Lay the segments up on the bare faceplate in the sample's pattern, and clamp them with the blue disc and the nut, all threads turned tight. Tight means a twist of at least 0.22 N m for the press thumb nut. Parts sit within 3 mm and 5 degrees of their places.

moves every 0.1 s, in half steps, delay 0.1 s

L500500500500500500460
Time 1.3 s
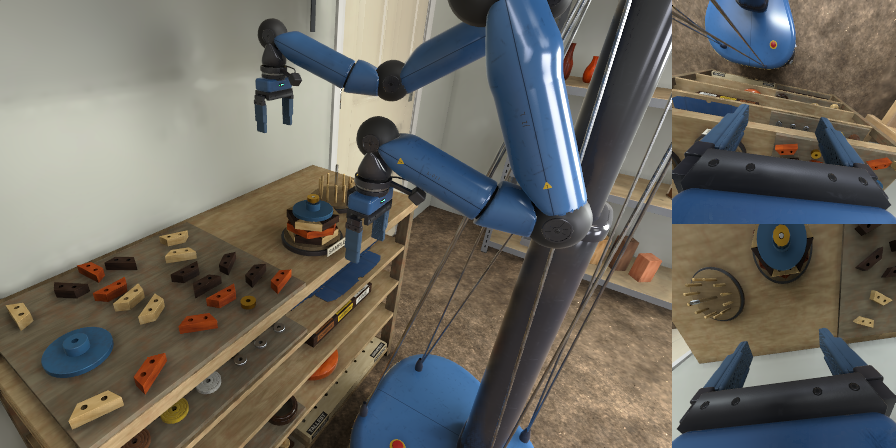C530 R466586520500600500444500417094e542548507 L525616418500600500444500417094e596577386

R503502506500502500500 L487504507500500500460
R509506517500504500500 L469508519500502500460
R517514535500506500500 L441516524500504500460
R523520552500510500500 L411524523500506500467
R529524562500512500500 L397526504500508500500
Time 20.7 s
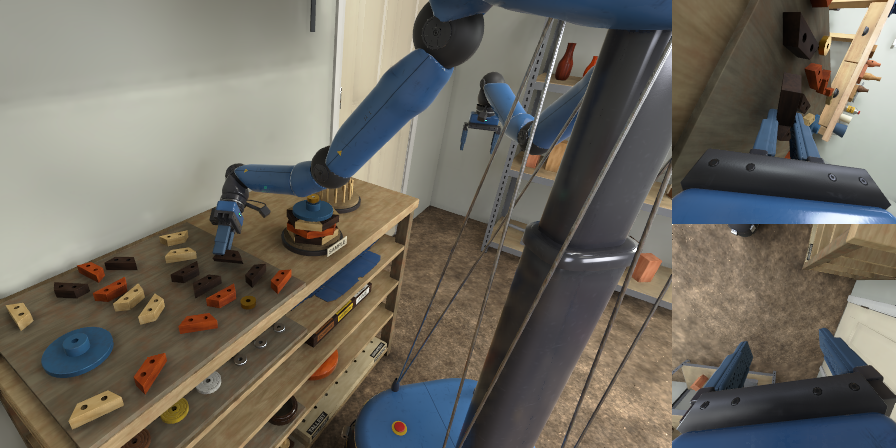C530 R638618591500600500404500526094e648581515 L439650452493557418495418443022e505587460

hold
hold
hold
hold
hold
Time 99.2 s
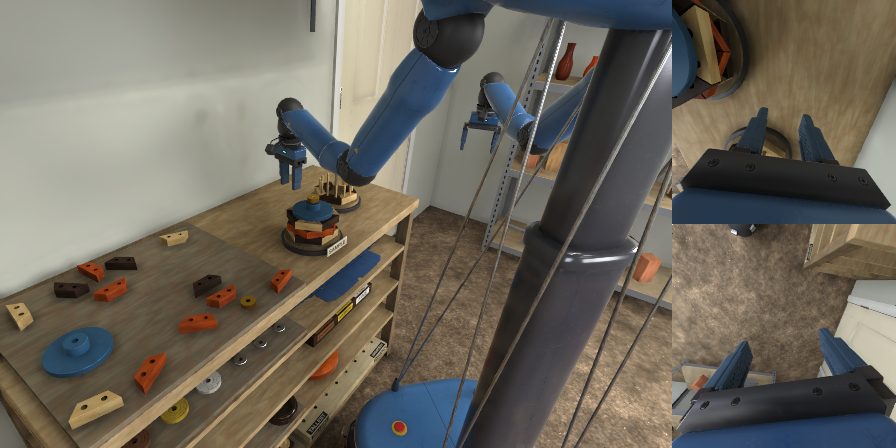C530 R638618591500600500404500526094e648581515 L469635525500600500428500569045e521593465

L446504396
L455506392
L463508387497498501500
L470506387
L477506386500498500500
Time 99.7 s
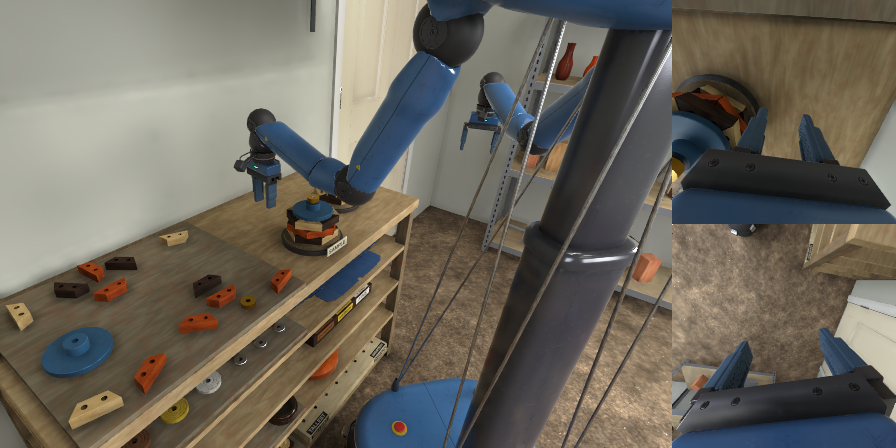C530 R638618591500600500404500526094e648581515 L457637494500600500427500568045e521598450

L483508384500498500500
L485508384
L488508383
L491508382
L492508383497498501500
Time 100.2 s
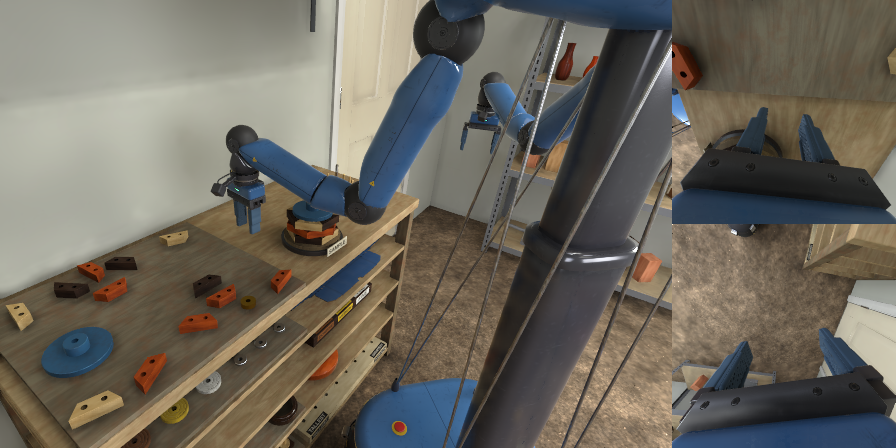C530 R638618591500600500404500526094e648581515 L453639464500600501426500567045e526602438

L492508383
L491510382500498500500
L492510383500498500500
L492510388
L494516405
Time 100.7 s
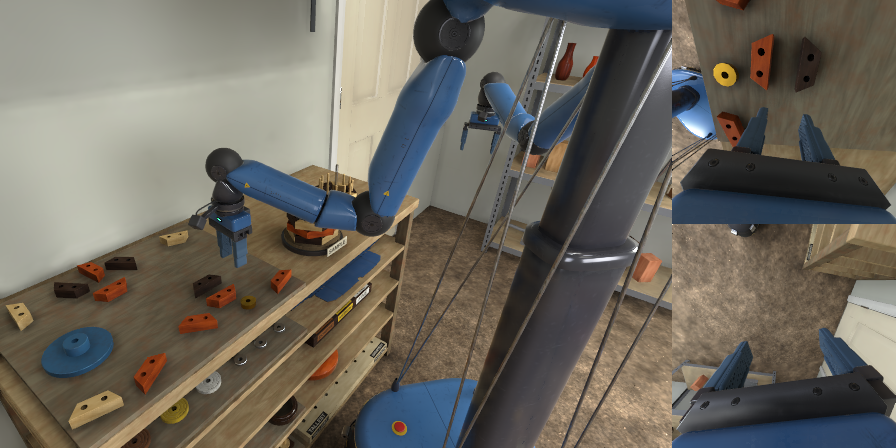C530 R638618591500600500404500526094e648581515 L451642432500600501425499566045e528603429

L495524435498498499500
L497522464
L498510487
L498502499499500502500
hold
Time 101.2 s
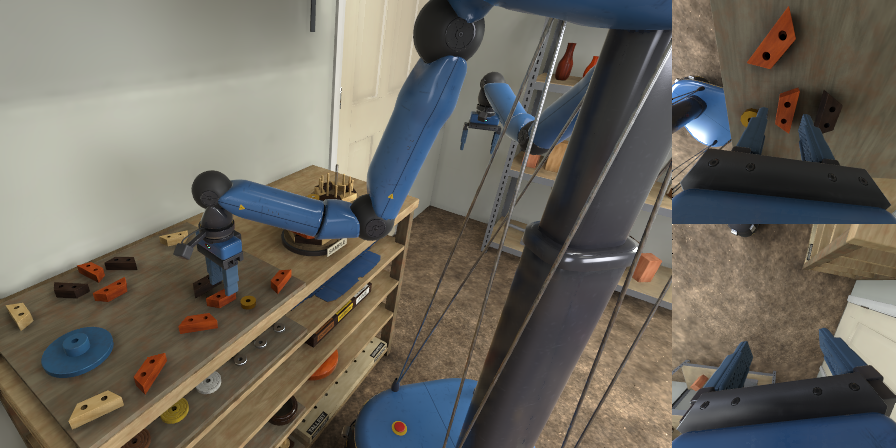C530 R638618591500600500404500526094e648581515 L449646419500600500424500566045e528602427

hold
hold
hold
hold
L500512500
L500524500
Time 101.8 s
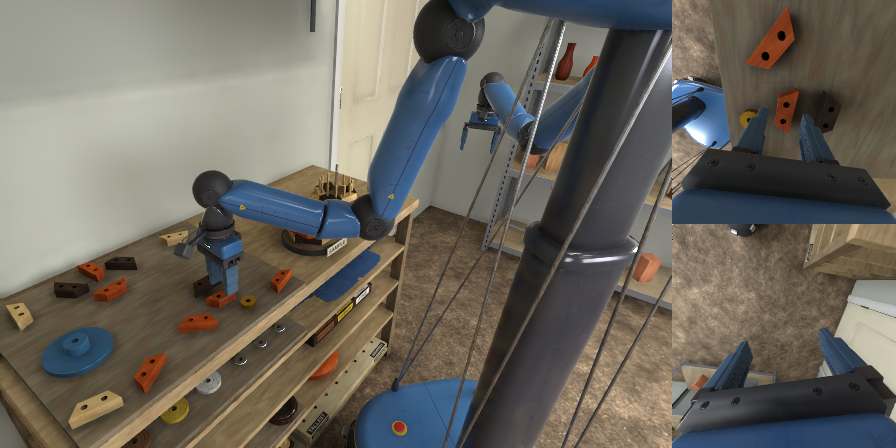C530 R638618591500600500404500526094e648581515 L449646419500600500424500565045e528603427

L500530500
L500530500
L500526500
L500522500
hold
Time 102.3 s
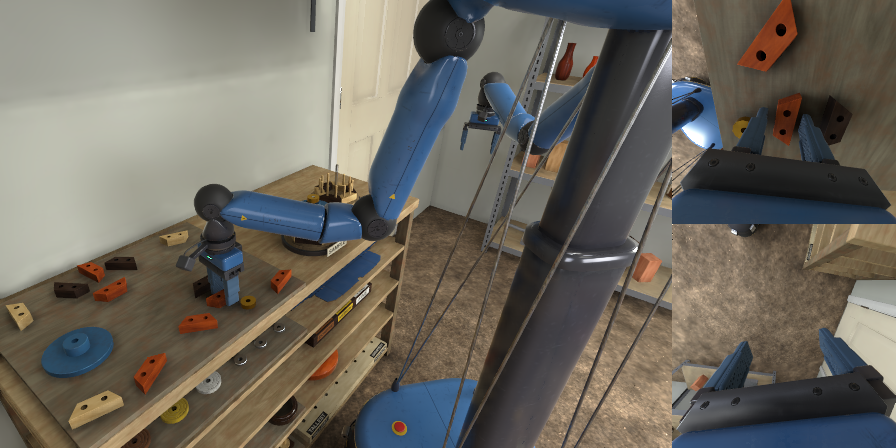C530 R638618591500600500404500526094e648581515 L449655419500600500424500565045e529603427

L500502500
L500500500500500500460
L500500500500500500460
L498498499500500500460
hold
hold
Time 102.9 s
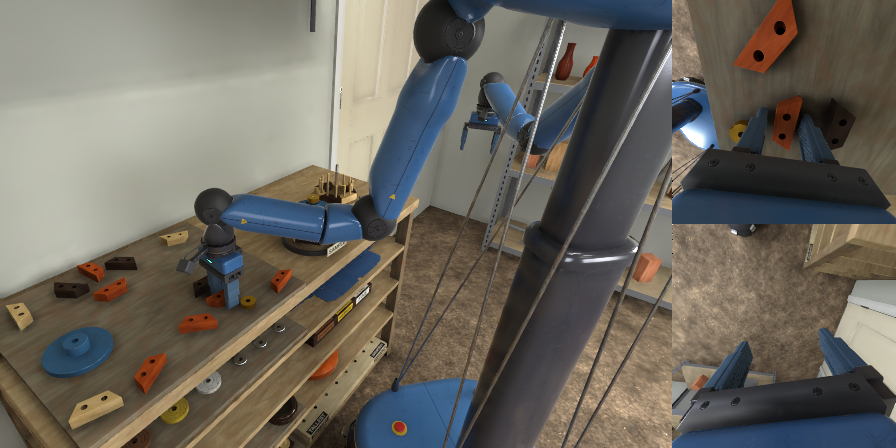C530 R638618591500600500404500526094e648581515 L449655419500600500424500565045e529603427

hold
hold
L502500501500500500462
hold
L500500500
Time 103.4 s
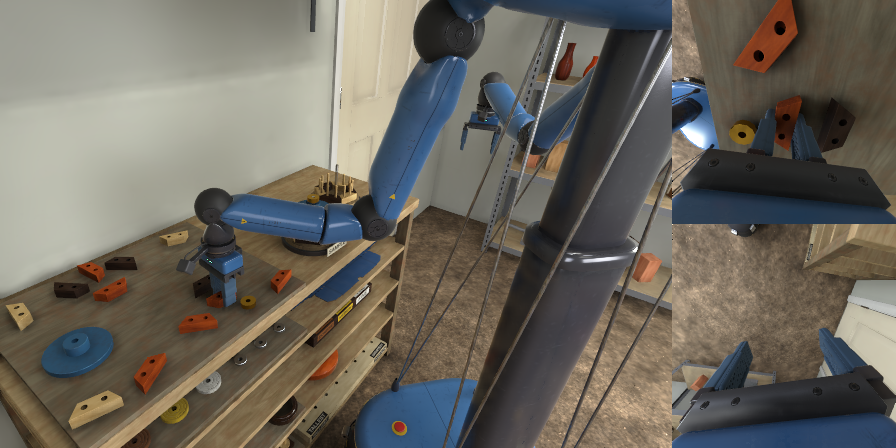C530 R638618591500600500404500526094e648581515 L449655419500600500424500565025e529603428

hold
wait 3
L500474500
L500448504
L502438533500502500500
L506442567500506500500
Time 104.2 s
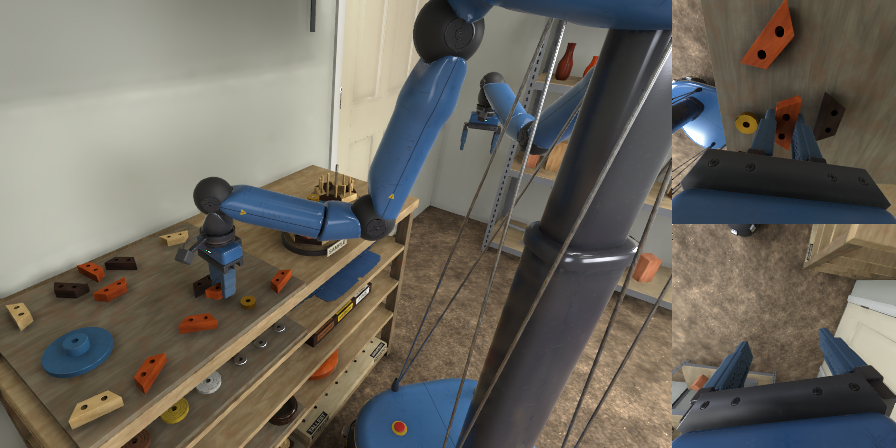C530 R638618591500600500404500526094e648581515 L450644425499600500425500566025e528603428

L509462594499510497500
L510480613501512498500
L507488621501512498500
L507490621500512500500
L507490621502512501500
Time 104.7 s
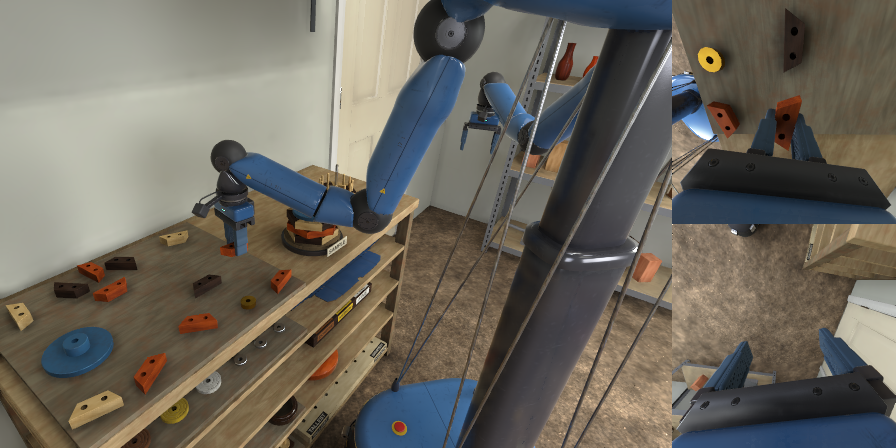C530 R638618591500600500404500526094e648581515 L452639453500600499432501574025e527602436

L509488622503512499500
L509488622503512499500
L512488621500514500500
L516490622500514500500
L521490622503512499500
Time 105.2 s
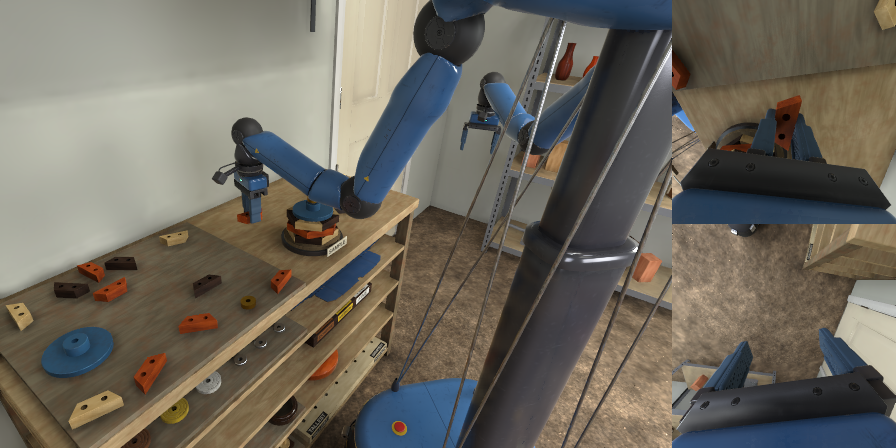C530 R638618591500600500404500526094e648581515 L456636491500600499443501582025e522599448

L527490619503512499500
L533490617502512501500
L542490613502512501500
L553490610501514498500
L563492604501514498500
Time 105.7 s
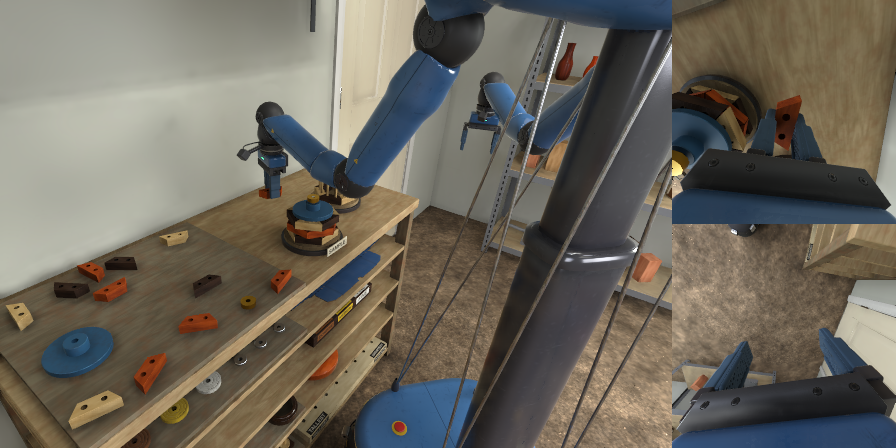C530 R638618591500600500404500526094e648581515 L469634522501600499454501589025e520593463

L570492599502512501500
L575494595502512501500
L578494594500512500500
L579496593501512498500
L577498592503512499500
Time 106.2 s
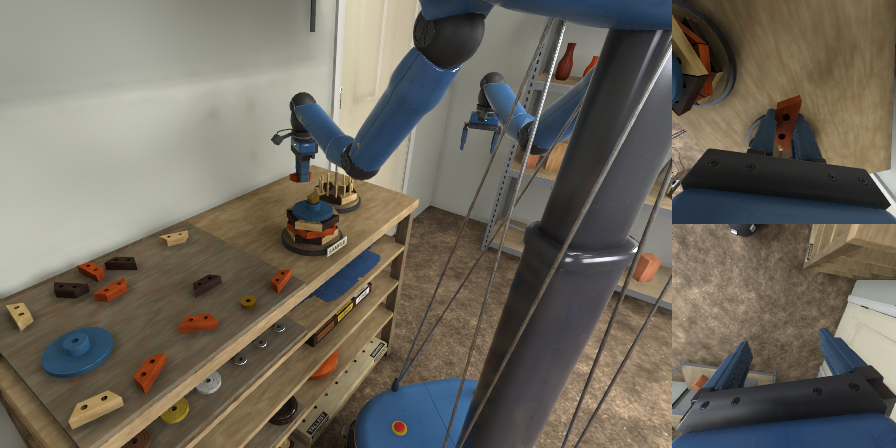C530 R638618591500600500404500526094e648581515 L490633549500600500465501594025e525588478

L577500592500512500500
L577500592500512500500
L564502578503510499500
L548504557503508499500
L526502531
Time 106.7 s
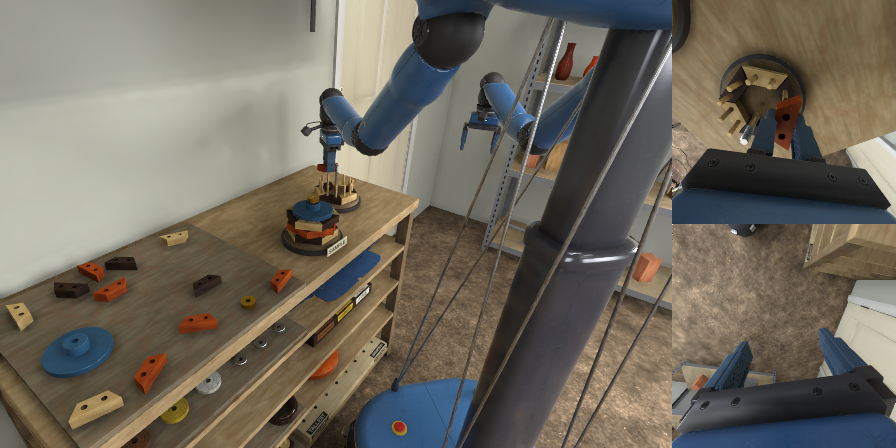C530 R638618591500600500404500526094e648581515 L508634570500600500474500596025e531577493

hold
hold
hold
hold
L500500500
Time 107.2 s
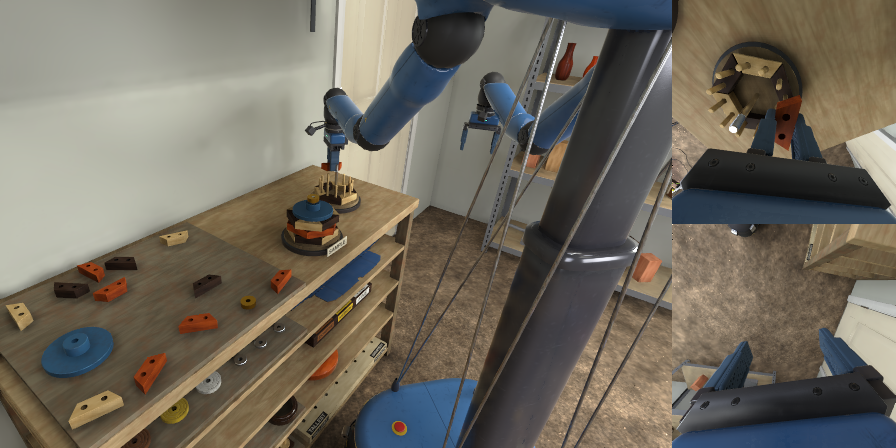C530 R638618591500600500404500526094e648581515 L508634570500600500474500596025e531577493

hold
hold
hold
L501506498500502500500
L503512499
L502514501
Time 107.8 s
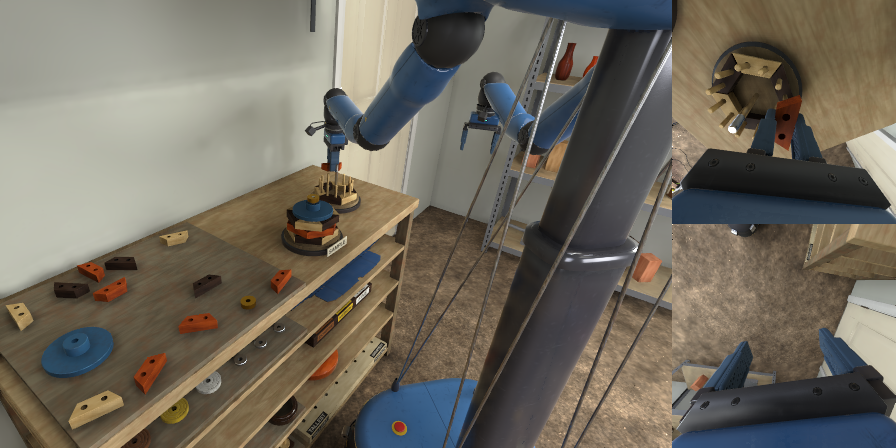C530 R638618591500600500404500526094e648581515 L508635570500600500474500597025e532577493

L500512500
L501514498
L500520500
L499532502497500501500
L500542500494500499500
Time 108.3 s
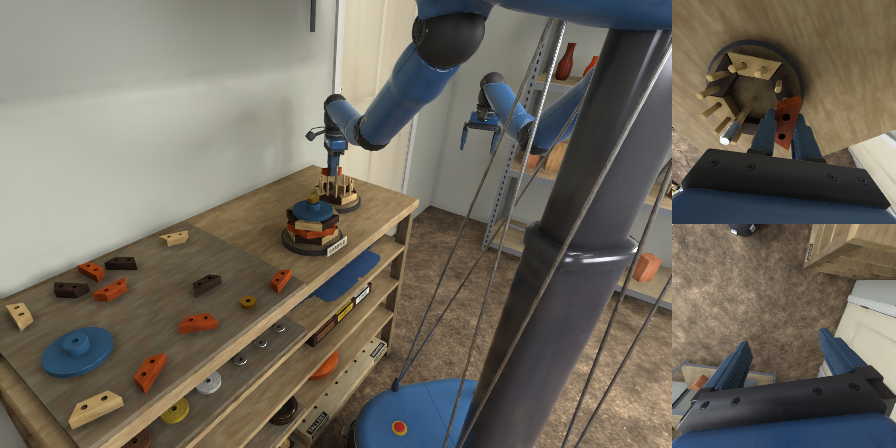C530 R638618591500600500404500526094e648581515 L508641570500600499474501597025e531576494

L500536500
L499522502
L499510502
hold
hold
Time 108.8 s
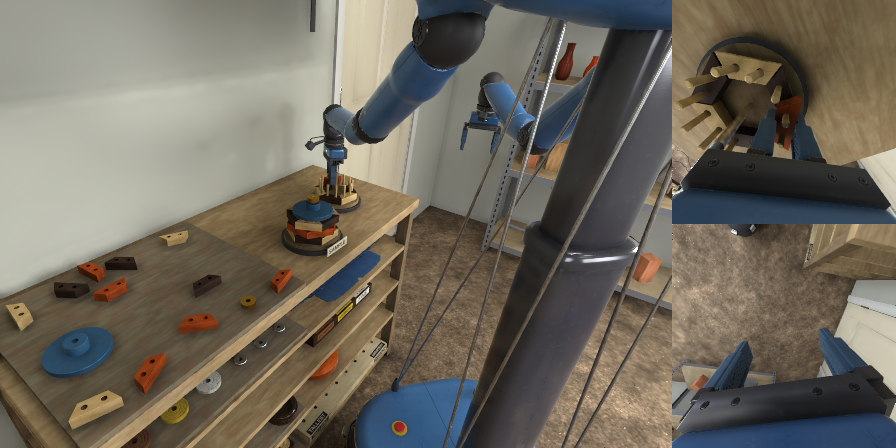C530 R638618591500600500404500526094e648581515 L508647570501600497474503597025e531573497

hold
L500502500500500500517
hold
hold
hold
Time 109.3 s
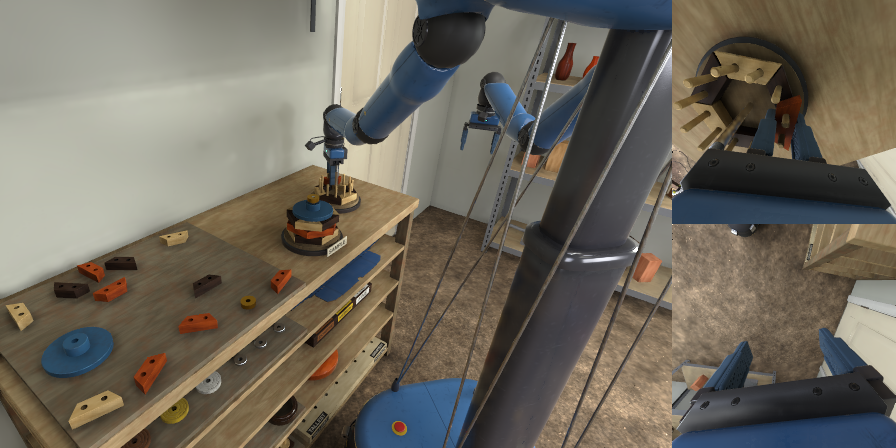C530 R638618591500600500404500526094e648581515 L508647570501600497474503597034e531573496

hold
hold
L500494500
L500474500
L496452500502500501500
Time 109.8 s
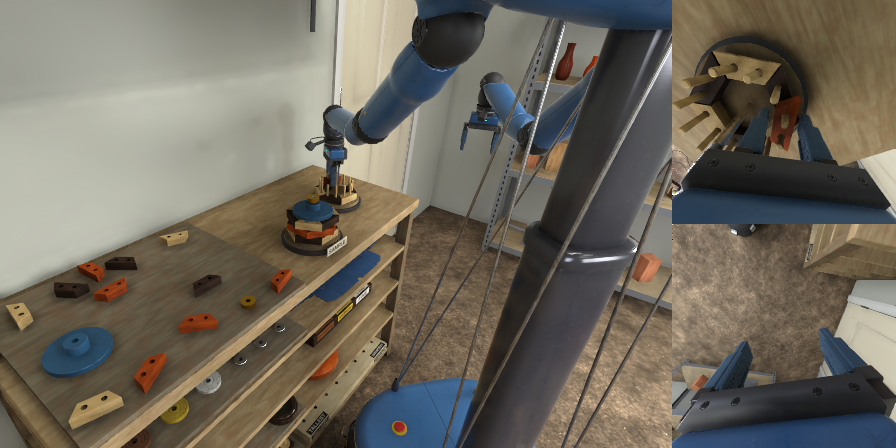C530 R638618591500600500404500526094e648581515 L508645570501600497474503597042e531574496

L476446493504496500500
L452450480504492500500
L427468459502488501500
L414490437500484500503
L421500416500482500500
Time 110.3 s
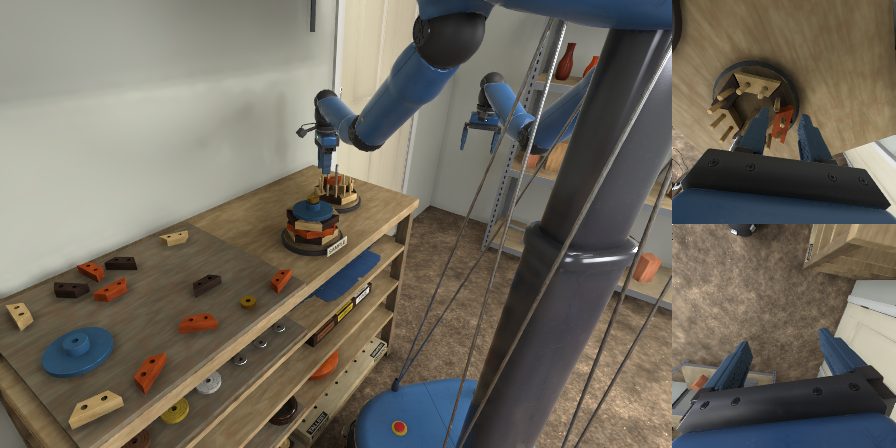C530 R638618591500600500404500526094e648581515 L493634562500600500466500594042e525579489

L434502401500482500500
L442500396500482500500
L444500395499482502503
L444502395497482501500
L444502395498482499500
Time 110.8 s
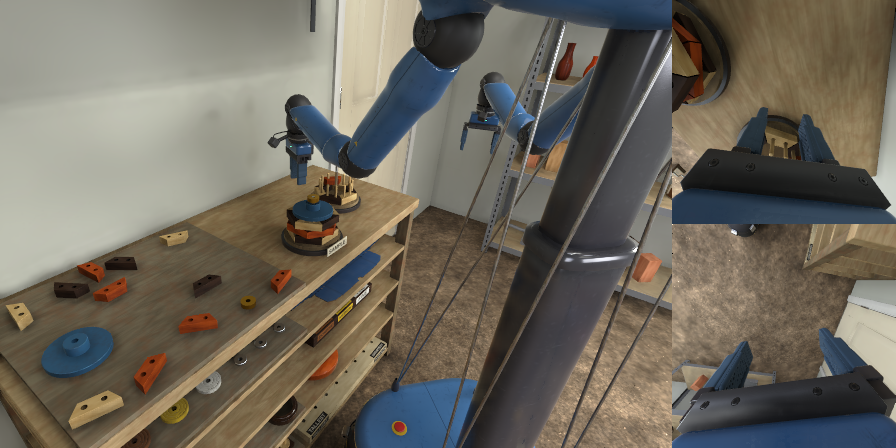C530 R638618591500600500404500526094e648581515 L476635533500600500450500586045e522591470

L447502394500482500500
L451504392500482500500
L454504389497482501500
L457504389497482501500
L463504387500482500500
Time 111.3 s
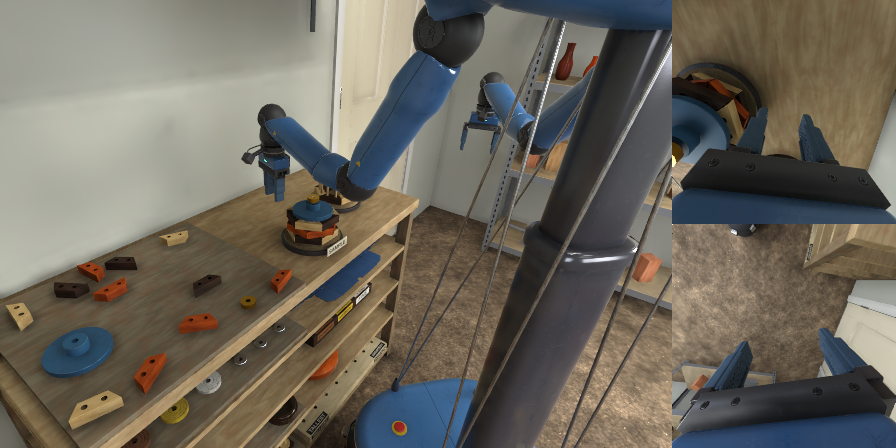C530 R638618591500600500404500526094e648581515 L462636503500600500435500576045e522597454

L464504388500484500500
L467504387497482501500
L470506387497482501500
L473506386500482500500
L474506384500482500500
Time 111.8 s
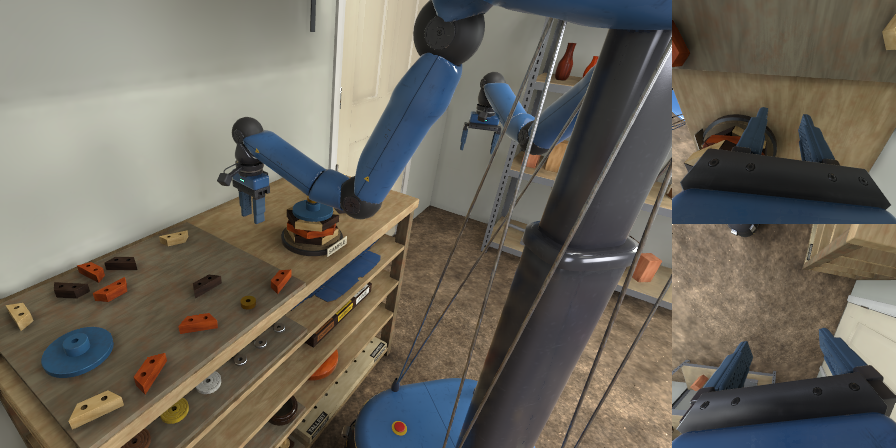C530 R638618591500600500404500526094e648581515 L453637474500600500424500565045e523600441

L474506384497482501500
L474506384497482501500
L474506384500484500500
L474506384500484500500
L473504386497482501500
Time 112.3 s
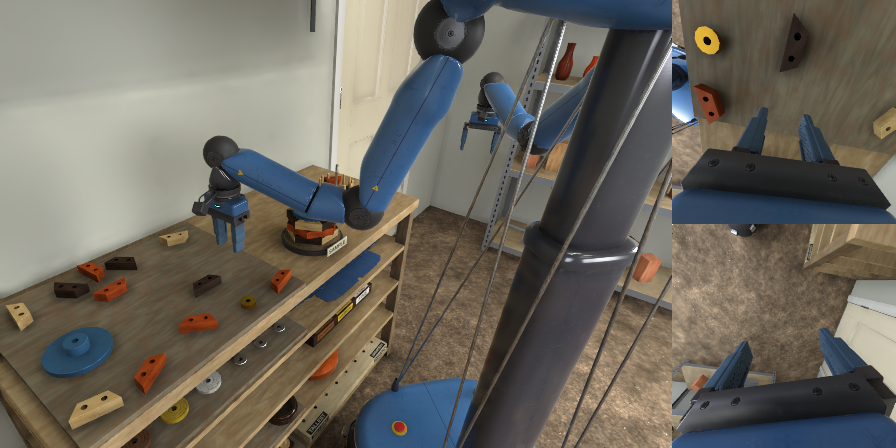C530 R638618591500600500404500526094e648581515 L445639439500600501413500550045e522601432

L473506386497482501500
L471506385500482500500
L474504384500482500500
L472504383497482501500
L472506383497482501500
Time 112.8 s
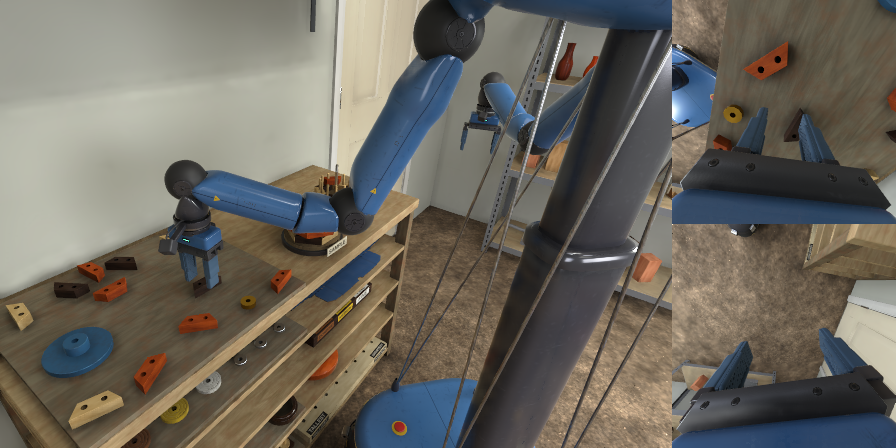C530 R638618591500600500404500526094e648581515 L437641406500600500406500534045e514597422

L473504386499482502500
L473504386499482502500
L473506389500484500500
L475508394498484499500
L481516420497488501500
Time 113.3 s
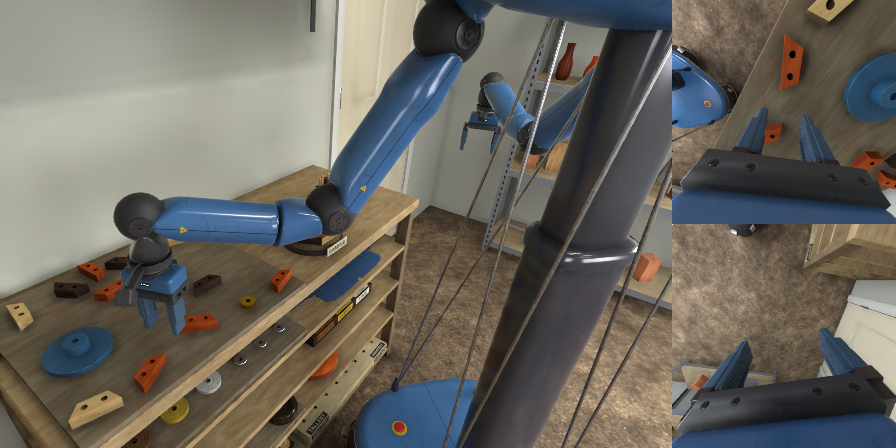C530 R638618591500600500404500526094e648581515 L430643375501600500402500518045e502588407

L488522452499492502500
L494516478
hold
hold
hold
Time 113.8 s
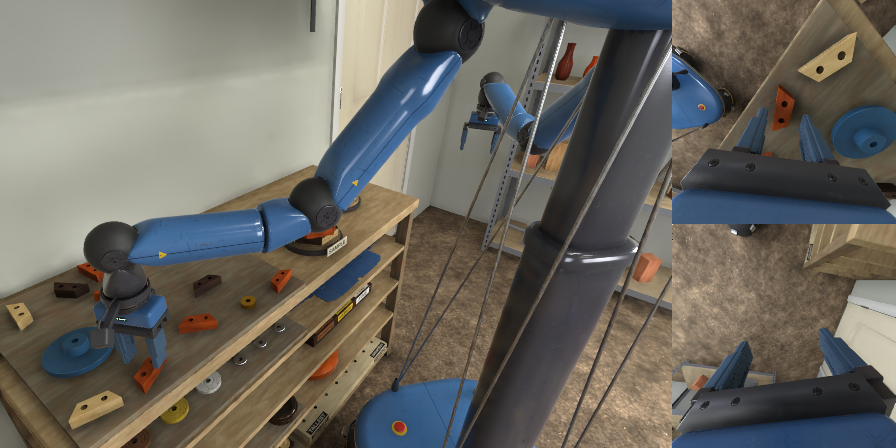C530 R638618591500600500404500526094e648581515 L428646368500600500401500514045e500585404

hold
hold
hold
L501512498
L502524497
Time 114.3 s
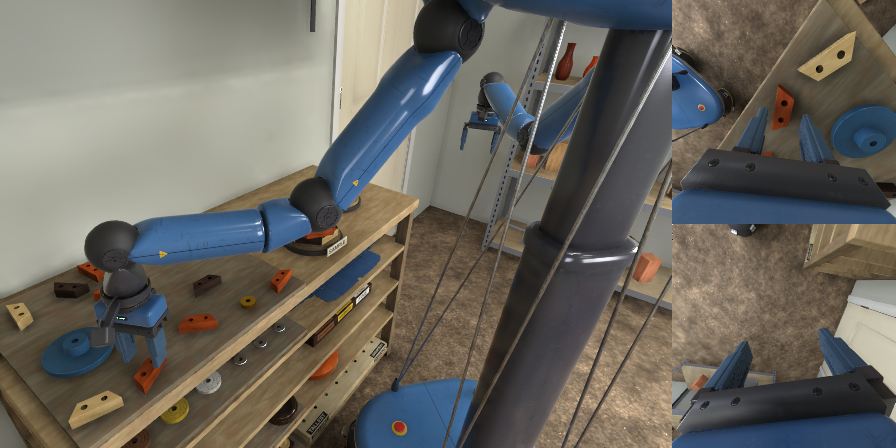C530 R638618591500600500404500526094e648581515 L428648368500600500401500514045e500585404

L502530497500498500500
L501530498
L501528498
L500522500
L500512500
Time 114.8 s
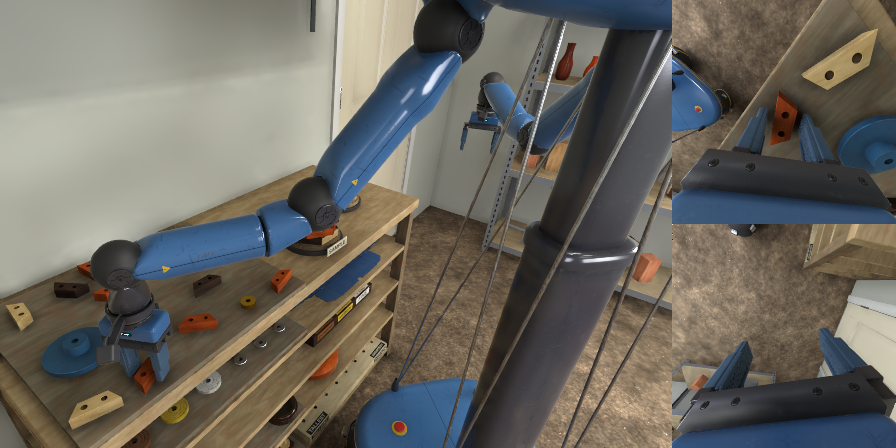C530 R638618591500600500404500526094e648581515 L428655367500600500401500513045e499584403

hold
hold
L502498501500500500460
L502500501500500500460
L500500500500500500460
L500500500500500500462
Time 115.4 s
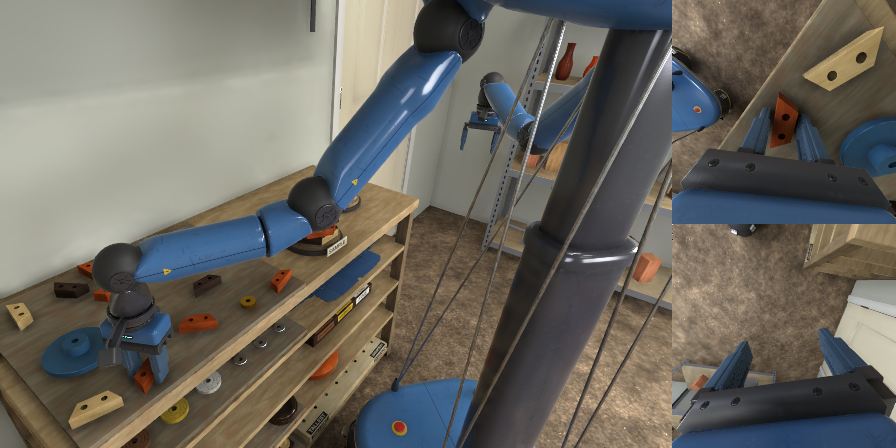C530 R638618591500600500404500526094e648581515 L428655367500600500401500513025e499584403

hold
hold
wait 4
L500474500
L502450505
L507440529500496500500
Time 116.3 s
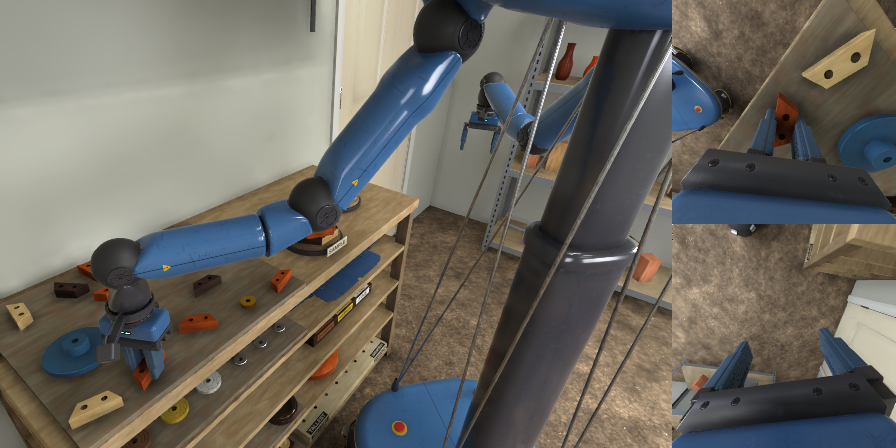C530 R638618591500600500404500526094e648581515 L428650368500600500401500513025e500585404

L513442558501492498500
L522462588501490498500
L525484611500488500500
L525494618500488500500
L525494618501488498500
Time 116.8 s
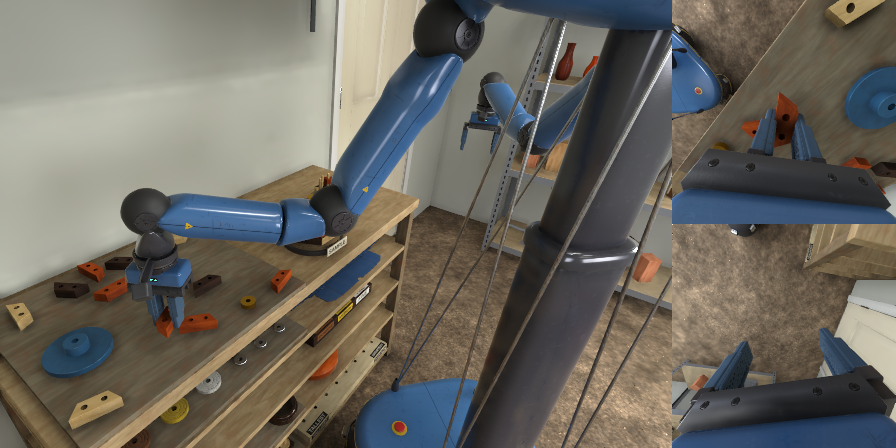C530 R638618591500600500404500526094e648581515 L435641396499600499400499502025e510595417

L526494616501488498500
L526494616501486498500
L525492618503486499500
L527492619502488501500
L528494617500488500500
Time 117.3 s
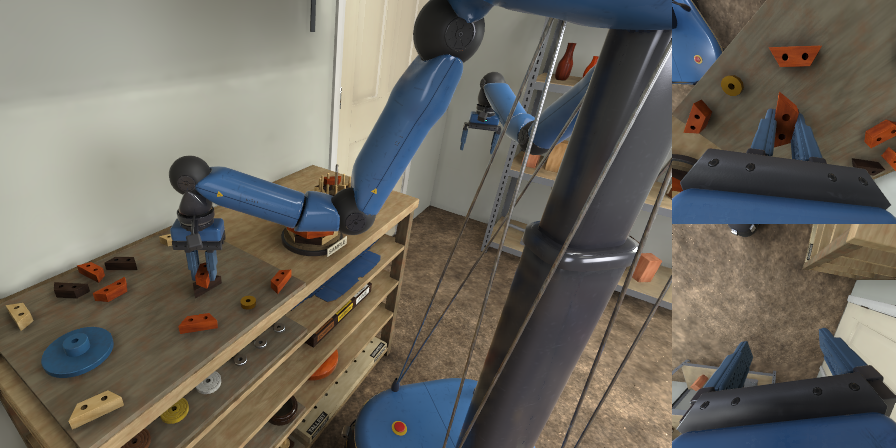C530 R638618591500600500404500526094e648581515 L442639425499600499400499491025e519600428

L526494616501486498500
L524494617503486499500
L525494618502488501500
L524492617502488501500
L523492618503488502500
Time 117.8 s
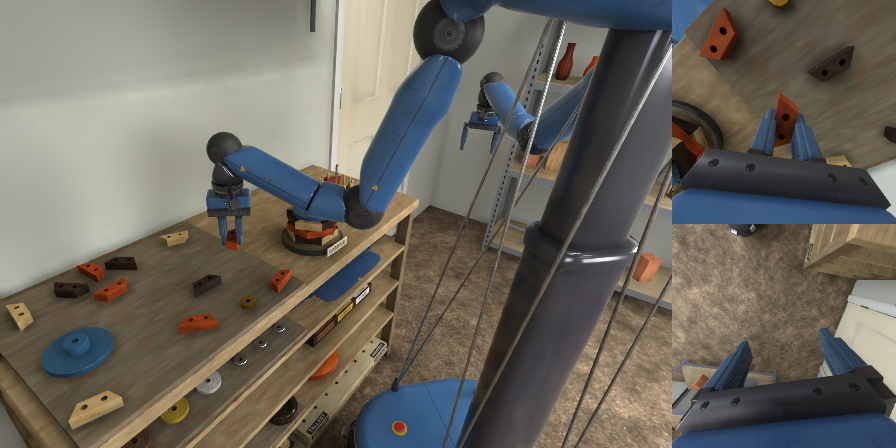C530 R638618591500600500404500526094e648581515 L449637457499600500402499479025e524601437

L523492618503486502500
L525494618502486501500
L531494616499488497500
L535492614500488496500
L535492614501488498500
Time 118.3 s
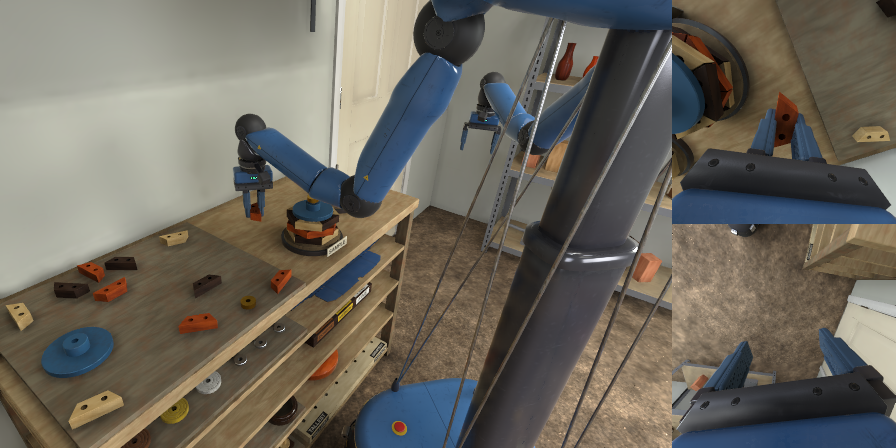C530 R638618591500600500404500526094e648581515 L458635490500600500406500467025e522599448

L535494614501488498500
L537494613501486498500
L540494612500486500500
L544494610502488501500
L549496608502488501500
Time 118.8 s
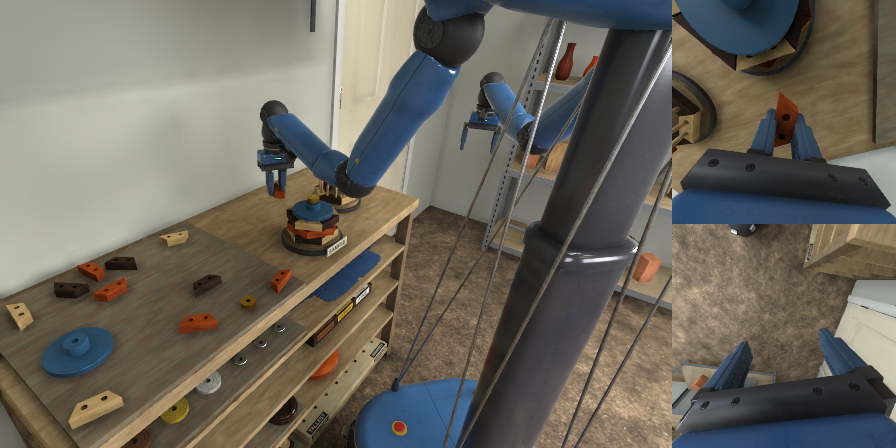C530 R638618591500600500404500526094e648581515 L469633521500600499411500455025e521593464

L553496606501488498500
L554496604503488499500
L556498605502486501500
L558498604500486500500
L559498602500488500500
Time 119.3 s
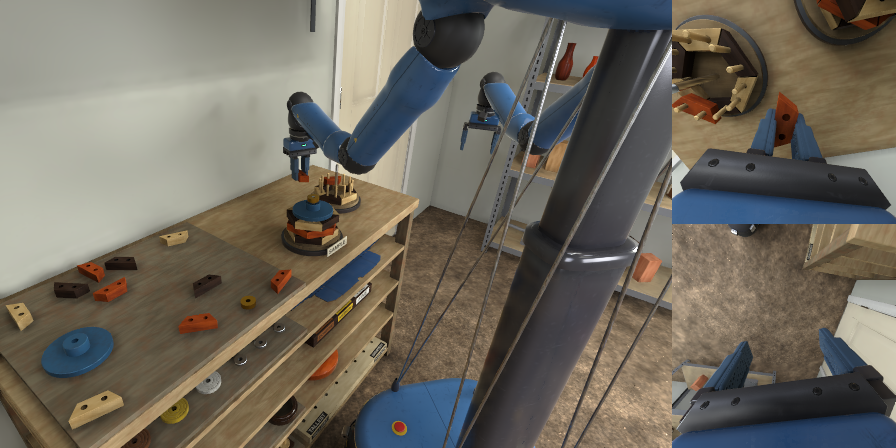C530 R638618591500600500404500526094e648581515 L486633553500600499418499443025e523584482

L560498601502488501500
L571498590503488499500
L583498577503488499500
L596498541502486501500
L603498505500486500500
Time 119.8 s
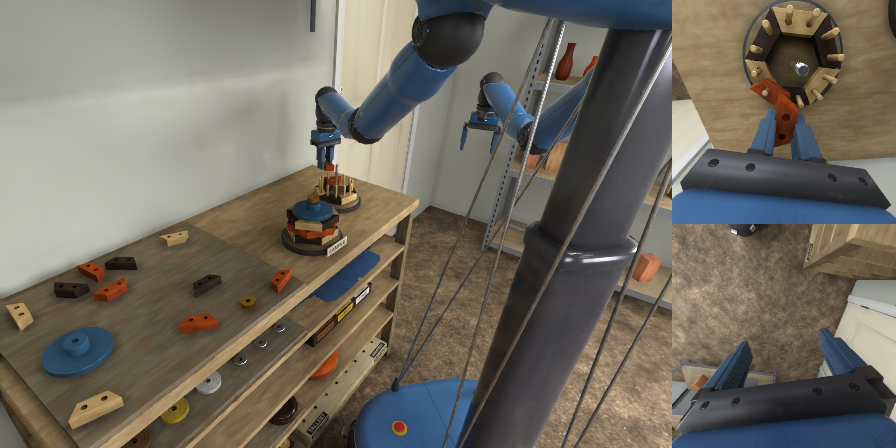C530 R638618591500600500404500526094e648581515 L510633572500600499426499433025e531574496

L584504476501488498500
L558506462501492498500
L528504470500496500500
hold
hold
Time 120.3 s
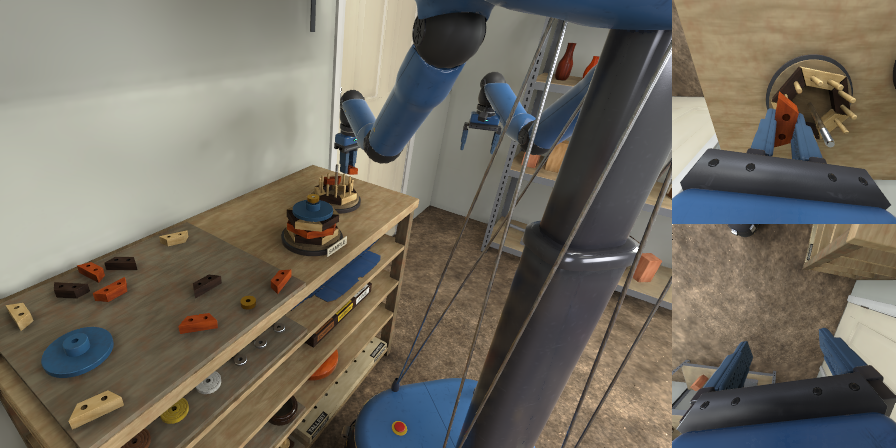C530 R638618591500600500404500526094e648581515 L521634566500600500429500429025e538583488

L499500502
hold
hold
hold
hold
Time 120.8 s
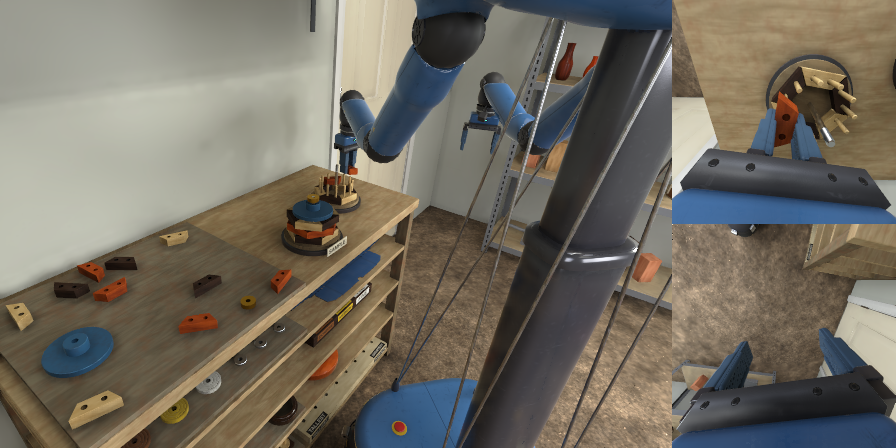C530 R638618591500600500404500526094e648581515 L520634566500600500429500429025e538583489

hold
L500506500
L503512499499500497500
L503512499
L500510500
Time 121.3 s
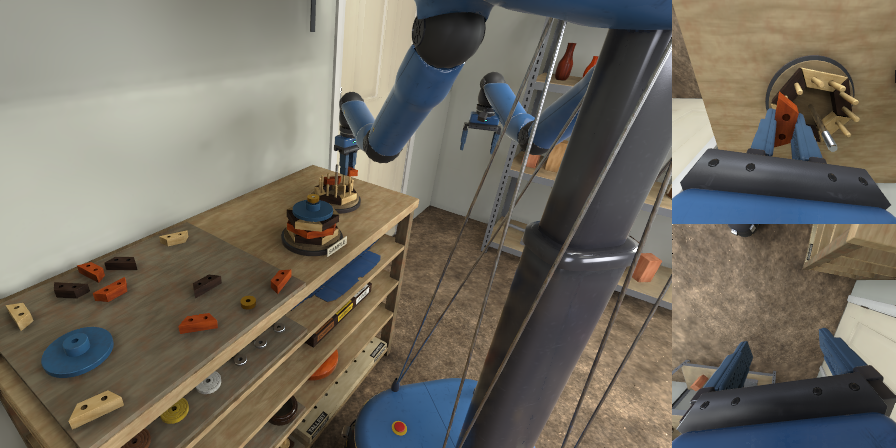C530 R638618591500600500404500526094e648581515 L521636566501600499429500429025e538583489

L500514500
L501520498
L501532498498500503500
L502542501495500504500
L502536501
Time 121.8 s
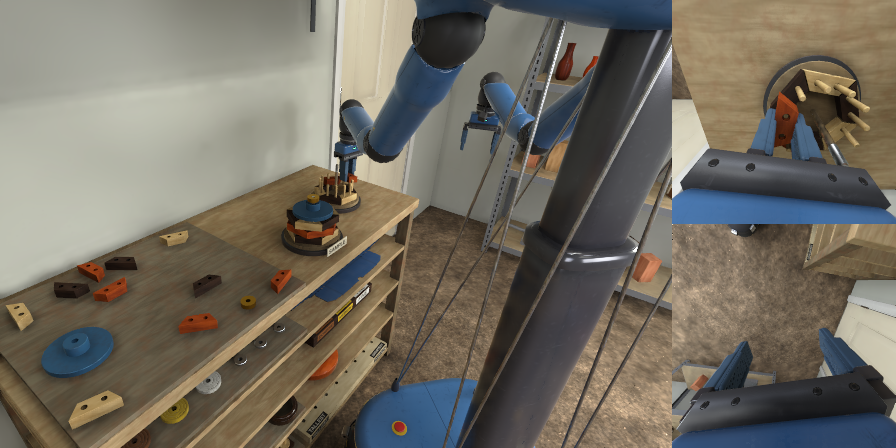C530 R638618591500600500404500526094e648581515 L521645566499600497429497429025e538582490

L500524500
L500512500
hold
hold
hold
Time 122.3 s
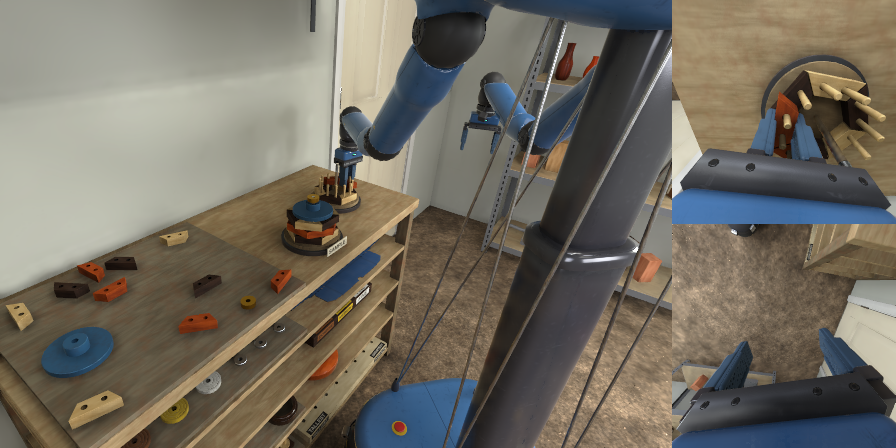C530 R638618591500600500404500526094e648581515 L521647566499600498429498429025e538582490

L500502500499500502517
hold
hold
hold
hold
L501498498
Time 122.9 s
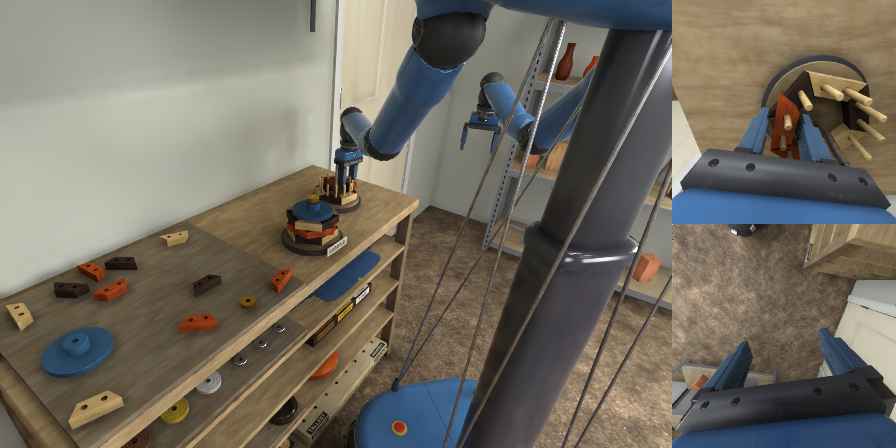C530 R638618591500600500404500526094e648581515 L521647567498600497429497429042e538582490

L501494498
L500474500501500498500
L497452505502500497500
L479444520502504497500
L455450532504510497500
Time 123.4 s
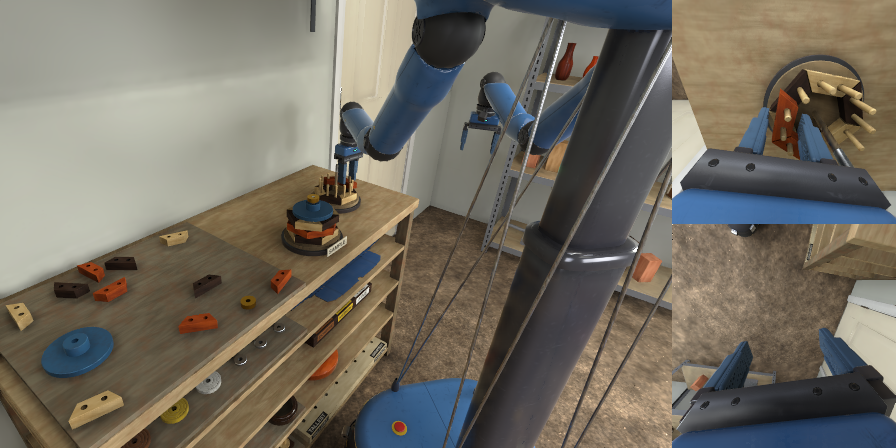C530 R638618591500600500404500526094e648581515 L519639568500600499428499430042e537580491

L423470526503518499500
L398490507500524500503
L394498468500524500500
L402500433500522500500
L414500412500522500500
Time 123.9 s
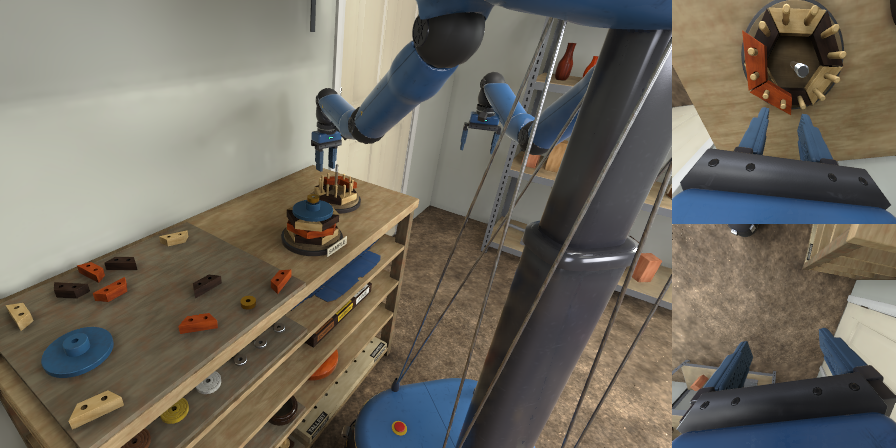C530 R638618591500600500404500526094e648581515 L493635565501600499416500446042e525576491

L423498404500522500503
L427502401500520500500
L429502402500520500500
L427504401499522502500
L427506401499522502500
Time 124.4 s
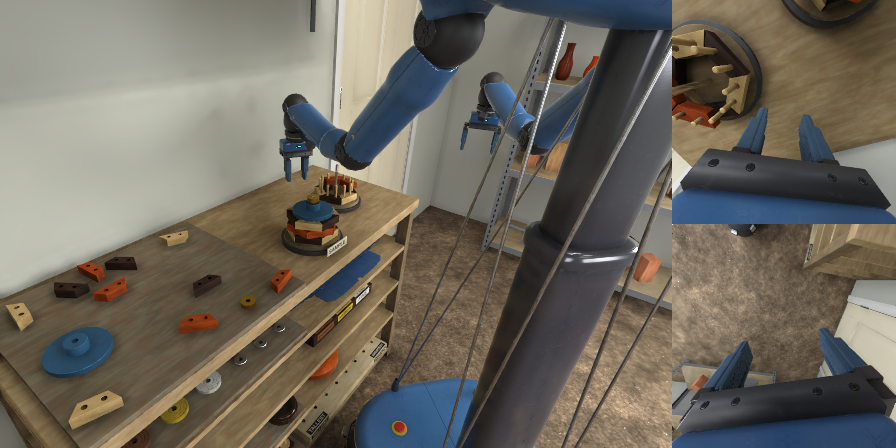C530 R638618591500600500404500526094e648581515 L474635541501600500407501463045e519587474

L432506400500522500500
L441504393500522500500
L458506387499524502500
L476508383499524502500
L494508380498524499500
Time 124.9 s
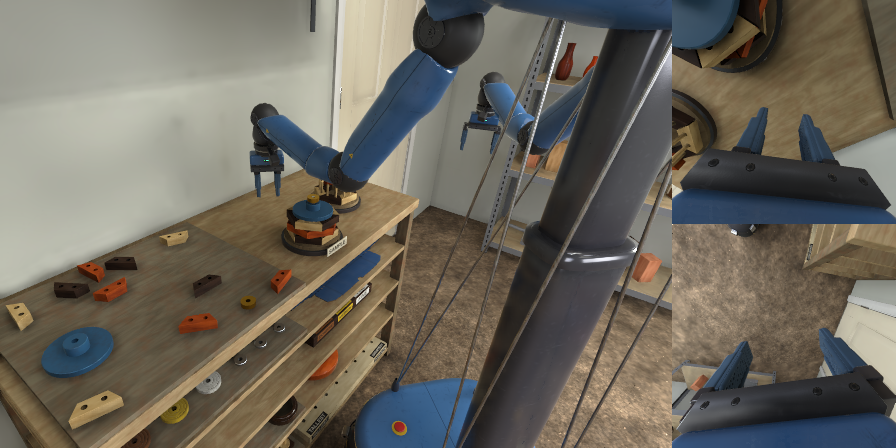C530 R638618591500600500404500526094e648581515 L458637507500600500401500487045e518595457

L509508379498524499500
L521510381500524500500
L530510382500524500500
L538510384499522502500
L544510385497522501500
